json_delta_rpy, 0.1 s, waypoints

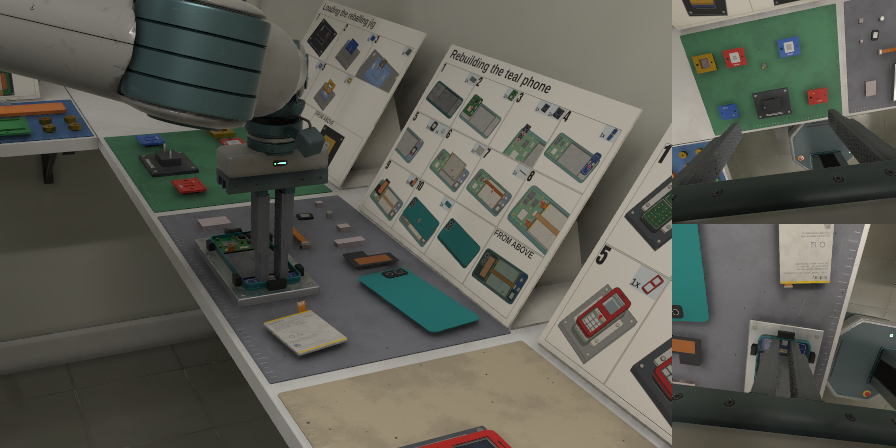R 549 -246 851, 0 0 -100, -100 -3 0, 14. L 555 247 1073, 0 0 -100, 0 -100 0, 128. Base. Camera 229 -1166 1314, 38 85 -38, 92 -39 4

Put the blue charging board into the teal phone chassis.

{"right": {"position": {"x": 4.3, "y": 7.1, "z": 16.4}, "rotation": {"roll": 0.0, "pitch": 0.1, "yaw": 3.3}, "grip": 0.22}, "left": {"position": {"x": 0.4, "y": 0.7, "z": -0.6}}, "base": {"forward": -0.2, "left": -0.6, "turn_left": 0.0}}
